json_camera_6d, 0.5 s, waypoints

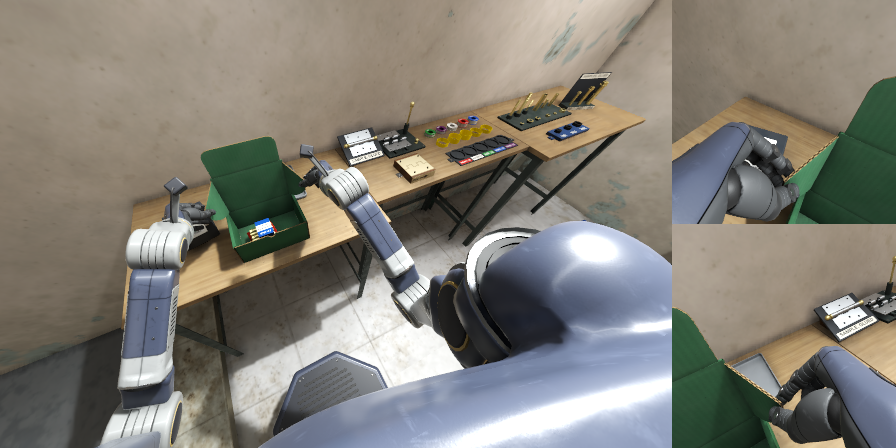R -94 -121 654, -69 22 69, 32 -76 57, 0, tips 17 40 124, 18 54 126, 6 44 65, -9 41 58, -21 40 53. L -336 -32 588, 27 -12 96, 93 30 -22, 0, tips 17 -40 124, 22 -55 126, 4 -52 124, -12 -48 122, -28 -50 109. Base. Camera 624, 0 -60 -80
{"right": {"position": [-0.094, -0.121, 0.654], "rotation": [-0.644, -0.617, -0.453, 0.323, -0.756, 0.570], "gripper": 0.000, "thumb": [0.017, 0.040, 0.124], "index": [0.018, 0.054, 0.126], "middle": [0.006, 0.044, 0.065], "ring": [-0.009, 0.041, 0.058], "little": [-0.021, 0.040, 0.053]}, "left": {"position": [-0.336, -0.032, 0.588], "rotation": [0.264, -0.945, -0.195, 0.927, 0.304, -0.222], "gripper": 0.000, "thumb": [0.017, -0.040, 0.124], "index": [0.022, -0.055, 0.126], "middle": [0.004, -0.052, 0.124], "ring": [-0.012, -0.048, 0.122], "little": [-0.028, -0.050, 0.109]}, "base": [0.000, 0.000, 0.000]}

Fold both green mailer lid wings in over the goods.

{"right": {"position": [-0.116, -0.066, 0.652], "rotation": [-0.429, -0.726, -0.538, 0.510, -0.686, 0.519], "gripper": 0.001, "thumb": [0.017, 0.055, 0.119], "index": [0.019, 0.039, 0.119], "middle": [0.006, 0.045, 0.063], "ring": [-0.010, 0.042, 0.057], "little": [-0.022, 0.042, 0.051]}, "left": {"position": [-0.288, -0.001, 0.608], "rotation": [0.093, -0.919, -0.384, 0.984, 0.145, -0.107], "gripper": 0.000, "thumb": [0.016, -0.053, 0.120], "index": [0.021, -0.044, 0.122], "middle": [0.004, -0.052, 0.125], "ring": [-0.012, -0.048, 0.122], "little": [-0.028, -0.050, 0.109]}, "base": [0.000, 0.000, 0.000]}
